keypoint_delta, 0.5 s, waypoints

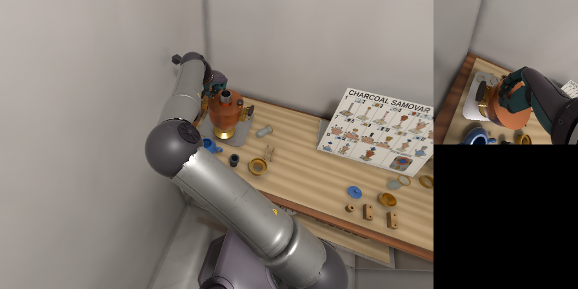R -16 601 608, -1 100 -1, 60 1 80, 19, tips 15 30 124, 24 64 125, 6 64 124, -10 40 59, -21 40 54. Base. Camera 857, 0 86 51, 100 0 0

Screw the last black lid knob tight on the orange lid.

R497500499510501514498500487t501509498i499495499m500496499r499502497l500502498 B500499500
